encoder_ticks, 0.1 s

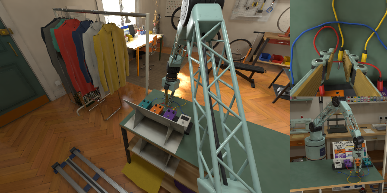R joints 18 50 97 0 34 -136, 811 -253 44, 0 0 -100, -88 -47 0, 24. Torso joints 155. Base. Camera 62 185 777, 75 -23 -62, -29 -96 0
2252,2613,3150,2047,2430,500,24,155,0,0,2048

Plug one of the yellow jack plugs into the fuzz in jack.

2255,2613,3157,2048,2421,496,24,155,0,0,2048
